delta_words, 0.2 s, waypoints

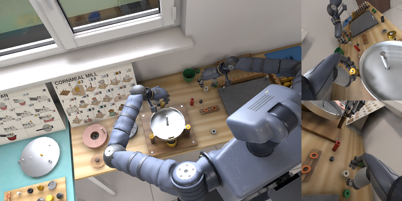R 208 1248 762, 0 100 0, -99 0 13, 35, tips 15 22 124, 24 72 125, 6 72 125, -10 40 66, -21 39 60. L -50 1186 623, 0 100 0, -85 0 -52, 15, tips 14 -33 123, 25 -62 125, 5 -63 124, -10 -42 57, -22 -41 51. Base. Camera 1307, -8 88 48, 100 9 0

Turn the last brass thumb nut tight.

R right 0 open 1t500500500i500500500m500500500r500500500l500500500 L away 1 cw 25 close 15t506470486i497516494m500516492r500500500l500500499 B500500500
